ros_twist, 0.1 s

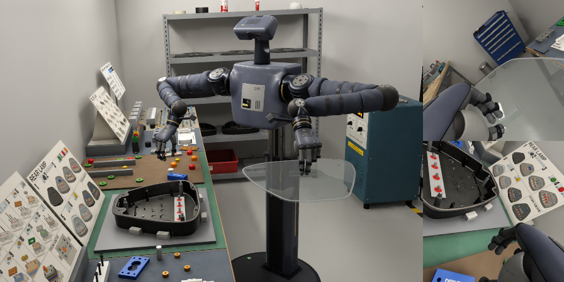R 404 -258 131, 0 0 -100, 100 5 0, 44, tips 15 17 124, 24 76 125, 6 77 125, -10 40 66, -21 39 60. L 429 446 234, 13 14 -98, -68 -71 -19, 7, tips 16 -36 124, 24 -58 125, 7 -57 126, -10 -43 56, -22 -42 51. Base. Camera 1560 1123 734, -69 -66 -29, -68 73 -4

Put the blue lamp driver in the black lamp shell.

right_twist: {linear: {x: -0.095, y: 0.048, z: -0.116}, angular: {x: -0.04, y: -0.02, z: 0.64}}
right_gripper: {position: 0.044}
right_thumb: {thumb_x: 0.000, thumb_y: 0.000, thumb_z: 0.000}
right_index: {index_x: 0.000, index_y: 0.000, index_z: 0.000}
right_middle: {middle_x: 0.000, middle_y: 0.000, middle_z: 0.000}
right_ring: {ring_x: 0.000, ring_y: 0.000, ring_z: 0.000}
right_little: {little_x: 0.000, little_y: 0.000, little_z: 0.000}
left_twist: {linear: {x: 0.000, y: 0.000, z: 0.000}, angular: {x: 0.00, y: 0.00, z: 0.00}}
left_gripper: {position: 0.000}
left_thumb: {thumb_x: 0.000, thumb_y: 0.000, thumb_z: 0.000}
left_index: {index_x: 0.000, index_y: 0.000, index_z: 0.000}
left_middle: {middle_x: 0.000, middle_y: 0.000, middle_z: 0.000}
left_ring: {ring_x: 0.000, ring_y: 0.000, ring_z: 0.000}
left_little: {little_x: 0.000, little_y: 0.000, little_z: 0.000}
cmd_vel: {linear: {x: 0.000, y: 0.000}, angular: {z: 0.00}}
